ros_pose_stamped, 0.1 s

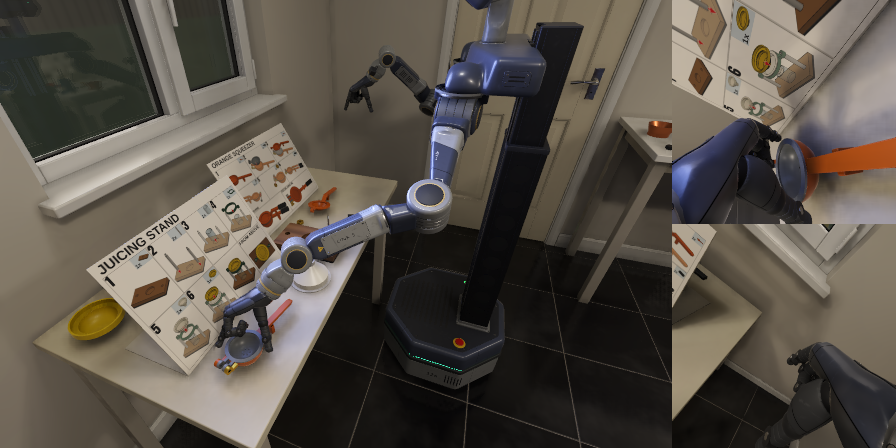R 518 -285 264, 0 0 -100, 100 0 0, 72, tips 15 -12 123, 15 106 124, 6 44 75, -10 40 66, -22 39 60. L 421 780 41, -15 54 -83, -96 -27 0, 69, tips 15 10 124, 15 -104 124, 6 -43 74, -10 -41 65, -22 -40 59. Base. Camera 44 1117 671, 32 -76 -57, -93 -37 -3
right_pose: {position: {x: 0.5176, y: -0.2853, z: 0.2641}, orientation: {x: -0.707, y: -0.707, z: 0.001, w: 0.001}}
right_gripper: {position: 0.0720}
right_thumb: {thumb_x: 0.0151, thumb_y: -0.0123, thumb_z: 0.1230}
right_index: {index_x: 0.0153, index_y: 0.1055, index_z: 0.1238}
right_middle: {middle_x: 0.0060, middle_y: 0.0438, middle_z: 0.0746}
right_ring: {ring_x: -0.0098, ring_y: 0.0404, ring_z: 0.0663}
right_little: {little_x: -0.0217, little_y: 0.0392, little_z: 0.0601}
left_pose: {position: {x: 0.4208, y: 0.7801, z: 0.0411}, orientation: {x: -0.761, y: 0.578, z: 0.232, w: 0.180}}
left_gripper: {position: 0.0691}
left_thumb: {thumb_x: 0.0150, thumb_y: 0.0104, thumb_z: 0.1236}
left_index: {index_x: 0.0152, index_y: -0.1039, index_z: 0.1243}
left_middle: {middle_x: 0.0061, middle_y: -0.0434, middle_z: 0.0740}
left_ring: {ring_x: -0.0100, ring_y: -0.0410, ring_z: 0.0653}
left_little: {little_x: -0.0216, little_y: -0.0398, little_z: 0.0589}
base: {forward: 0.0000, left: 0.0000, turn_left: 0.000}

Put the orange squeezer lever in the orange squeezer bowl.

right_pose: {position: {x: 0.5177, y: -0.2852, z: 0.2640}, orientation: {x: -0.707, y: -0.707, z: 0.000, w: 0.002}}
right_gripper: {position: 0.0717}
right_thumb: {thumb_x: 0.0149, thumb_y: -0.0120, thumb_z: 0.1231}
right_index: {index_x: 0.0156, index_y: 0.1056, index_z: 0.1242}
right_middle: {middle_x: 0.0060, middle_y: 0.0440, middle_z: 0.0747}
right_ring: {ring_x: -0.0098, ring_y: 0.0406, ring_z: 0.0665}
right_little: {little_x: -0.0213, little_y: 0.0399, little_z: 0.0608}
left_pose: {position: {x: 0.4207, y: 0.7800, z: 0.0430}, orientation: {x: -0.761, y: 0.579, z: 0.232, w: 0.179}}
left_gripper: {position: 0.0685}
left_thumb: {thumb_x: 0.0151, thumb_y: 0.0100, thumb_z: 0.1238}
left_index: {index_x: 0.0153, index_y: -0.1042, index_z: 0.1246}
left_middle: {middle_x: 0.0061, middle_y: -0.0435, middle_z: 0.0742}
left_ring: {ring_x: -0.0099, ring_y: -0.0401, ring_z: 0.0658}
left_little: {little_x: -0.0216, little_y: -0.0391, little_z: 0.0594}
base: {forward: 0.0000, left: -0.0001, turn_left: 0.000}
